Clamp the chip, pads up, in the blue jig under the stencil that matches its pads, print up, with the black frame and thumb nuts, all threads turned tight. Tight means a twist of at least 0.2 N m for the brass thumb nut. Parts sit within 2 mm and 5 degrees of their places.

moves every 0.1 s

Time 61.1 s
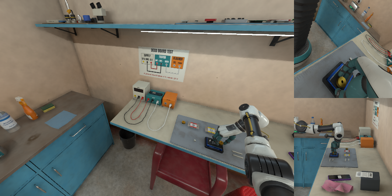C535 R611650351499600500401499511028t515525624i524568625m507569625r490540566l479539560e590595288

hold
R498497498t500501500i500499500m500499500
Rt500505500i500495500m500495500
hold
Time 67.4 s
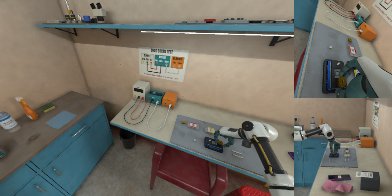C534 R611650350501600500441501581028t514526624i524568625m506569625r490541566l478539559e599610261

R499497501500457501500
R498497500500464500500
R499498499500469500500
R499497498500471500500
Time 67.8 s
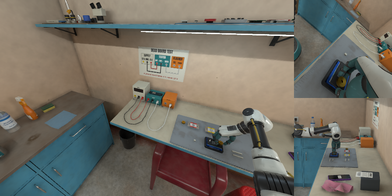C535 R611650351500600500404500529028t514526624i524568625m506569625r490541566l478539559e593601280

R498497498500480500500
R498497498499492499500
hold
hold
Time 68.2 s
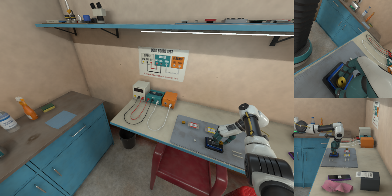C535 R611650350500600500401500511028t514526624i524568625m506569625r490541566l478539559e590595288

R498498498t501502500i500497500m500497500
R498498499501501500500t501504500i500495500m500495500
hold
R499498498500504500500t500503500i500496500m500496500
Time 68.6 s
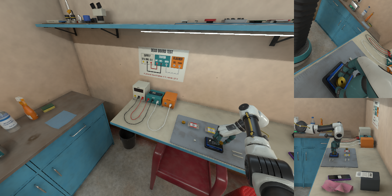C535 R611650351500600500401500512021t515529624i524565626m506565625r490541566l478539559e590595287

R499499498500515499500t500499501i500499500m500499500
R499499498500526499500t500504499i499497499m500497499
R499498497500531500500t501510497i499495498m500495498r500500497l501500498
R500498498501535501500t501513496i499493498m499493497
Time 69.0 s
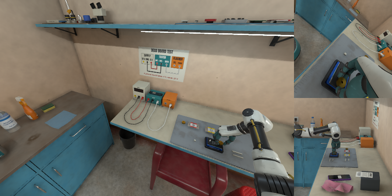C535 R611650351501600500409501542020t514530624i524564625m507565626r490541565l478539559e595604275

R499498498501541500500i499493498r500500497l501501497
R499498498501546500500i498492498m500492497r500500497
R498498498501547500500t502511497m500492497l501500498
R498498498501547500500r500500497l500500498
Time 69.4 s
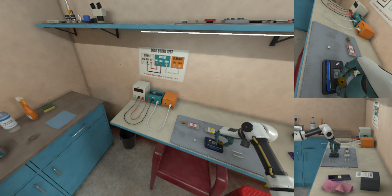C535 R610650350501600500452501588018t514531624i524564625m506565625r490541561l479540556e599612255

R499498499500547500500i499492498l500500498
R499498499500548500500r500501497l500500498
R498498499501551500500
R498498499501552499500r500501498l500501498
